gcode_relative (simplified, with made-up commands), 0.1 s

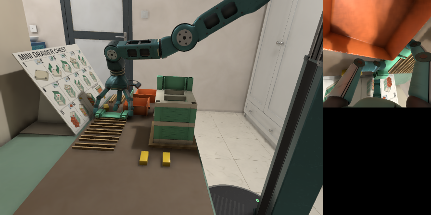R 585 174 25, -13 36 -92, -31 87 38, 100, tips 0 14 135, 70 40 152, -69 40 152. Base. Camera 138 769 345, 35 -86 -38, -92 -40 5

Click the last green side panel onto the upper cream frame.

G91 G1 X0.0 Y0.0 Z0.0 A0.0 B0.0 C0.0 S80.8
M100 (index) -1.2 -1.7 0.0
M100 (middle) 1.3 0.2 0.3
